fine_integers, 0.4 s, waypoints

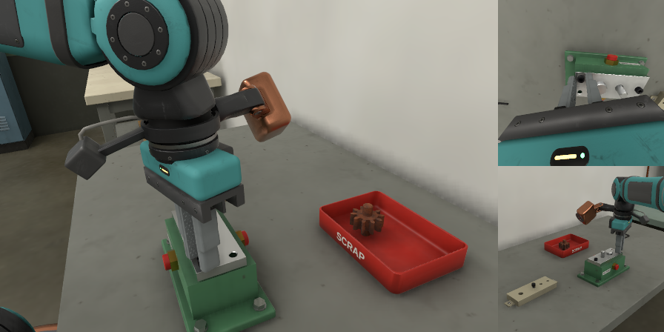R 380 -353 91, 0 0 -100, -13 99 0, 19. Camera 279 -635 323, 47 78 -42, 84 -54 -7
38035,-35269,9059,2057,-31345,63,1876

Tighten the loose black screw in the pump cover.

38094,-35250,9049,17978,-25783,-96,1876
